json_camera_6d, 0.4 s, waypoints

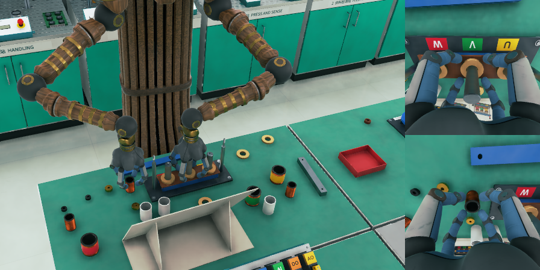R -297 181 1930, -6 75 66, 93 29 -25, 49, tips 0 -35 179, 35 0 178, 0 34 179, -34 0 179. L -57 150 1985, -6 75 65, 37 -59 72, 73, tips 0 46 179, 46 0 178, 0 -46 179, -46 0 178. Base. Camera 1478, 6 -76 -65
{"right": {"position": [-0.297, 0.181, 1.930], "rotation": [0.373, -0.594, 0.713, 0.926, 0.286, -0.247], "gripper": 0.049, "thumb": [0.000, -0.035, 0.179], "index": [0.035, 0.000, 0.178], "middle": [0.000, 0.034, 0.179], "ring": [-0.034, 0.000, 0.179]}, "left": {"position": [-0.057, 0.150, 1.985], "rotation": [-0.926, -0.286, 0.246, 0.372, -0.591, 0.715], "gripper": 0.073, "thumb": [0.000, 0.046, 0.179], "index": [0.046, 0.000, 0.178], "middle": [0.000, -0.046, 0.179], "ring": [-0.046, 0.000, 0.178]}, "base": [0.000, 0.000, 0.000]}

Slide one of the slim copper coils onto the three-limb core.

{"right": {"position": [-0.297, 0.189, 1.936], "rotation": [0.374, -0.590, 0.716, 0.926, 0.286, -0.247], "gripper": 0.024, "thumb": [0.000, -0.022, 0.176], "index": [0.020, 0.000, 0.175], "middle": [0.000, 0.018, 0.174], "ring": [-0.018, 0.000, 0.174]}, "left": {"position": [-0.057, 0.150, 1.985], "rotation": [-0.926, -0.286, 0.246, 0.372, -0.591, 0.715], "gripper": 0.073, "thumb": [0.000, 0.045, 0.179], "index": [0.046, 0.000, 0.178], "middle": [0.000, -0.046, 0.179], "ring": [-0.046, 0.000, 0.178]}, "base": [0.000, 0.000, 0.000]}
